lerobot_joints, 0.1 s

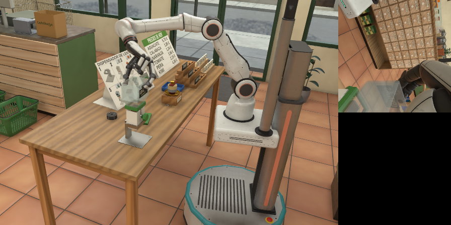R joints -10 28 69 -2 134 143, 570 284 304, 15 63 -76, -97 23 0, 78, tips 21 16 177, 34 115 178, 9 115 178, -15 61 79, -31 60 72. Torso joints 430. Base. Camera 229 1534 851, 13 -87 -47, -99 -17 4
{"j1.pos": -9.9, "j2.pos": 28.2, "j3.pos": 69.5, "j4.pos": -1.6, "j5.pos": 133.7, "j6.pos": 143.1, "grip.pos": 57, "thumb_x.pos": 21.5, "thumb_y.pos": 16.2, "thumb_z.pos": 176.8, "index_x.pos": 33.7, "index_y.pos": 115.3, "index_z.pos": 178.1, "middle_x.pos": 8.5, "middle_y.pos": 115.3, "middle_z.pos": 178.5, "ring_x.pos": -14.5, "ring_y.pos": 61.3, "ring_z.pos": 79.2, "little_x.pos": -31.2, "little_y.pos": 59.7, "little_z.pos": 72.1, "t1.pos": 430.3, "forward.pos": 0.0, "left.pos": 0.0, "turn_left.pos": 0.0}

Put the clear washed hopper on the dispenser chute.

{"j1.pos": -9.8, "j2.pos": 28.2, "j3.pos": 69.9, "j4.pos": -1.4, "j5.pos": 133.1, "j6.pos": 143.1, "grip.pos": 46, "thumb_x.pos": 22.8, "thumb_y.pos": 49.2, "thumb_z.pos": 171.8, "index_x.pos": 32.5, "index_y.pos": 97.9, "index_z.pos": 176.1, "middle_x.pos": 7.8, "middle_y.pos": 99.4, "middle_z.pos": 175.6, "ring_x.pos": -14.9, "ring_y.pos": 61.7, "ring_z.pos": 78.8, "little_x.pos": -30.6, "little_y.pos": 59.6, "little_z.pos": 72.1, "t1.pos": 430.4, "forward.pos": 0.1, "left.pos": -0.1, "turn_left.pos": 0.0}
